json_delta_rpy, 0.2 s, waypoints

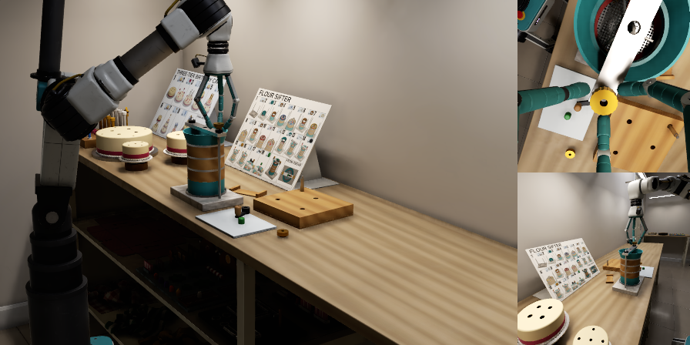R 480 80 249, 0 0 -100, 99 16 0, 36, tips 0 -24 199, 21 12 199, -21 12 200. Base. Camera 4 -1943 674, 27 93 -26, 96 -28 0

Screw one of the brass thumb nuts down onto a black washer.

{"arm": {"position": {"x": 0.1, "y": -0.3, "z": -0.4}, "rotation": {"roll": 0.2, "pitch": -0.1, "yaw": 55.6}, "grip": 0.21, "thumb": {"thumb_x": 0.0, "thumb_y": -1.0, "thumb_z": 0.0}, "index": {"index_x": 0.3, "index_y": 0.0, "index_z": 0.0}, "middle": {"middle_x": 0.2, "middle_y": 0.0, "middle_z": 0.2}}, "base": {"forward": -0.3, "left": 0.2, "turn_left": -0.1}}
